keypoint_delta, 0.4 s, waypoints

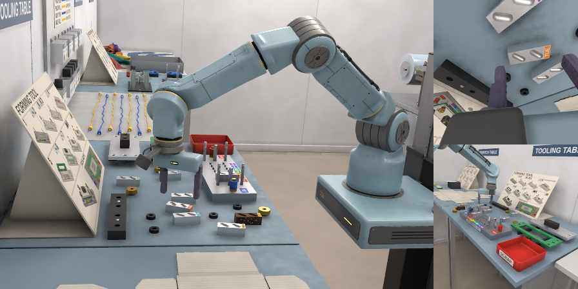R -86 425 1102, 0 100 0, 96 0 -28, 67. Base. Camera 480, 2 27 96, 100 -7 0

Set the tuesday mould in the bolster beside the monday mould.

R504538497500499500500499500 B500500500
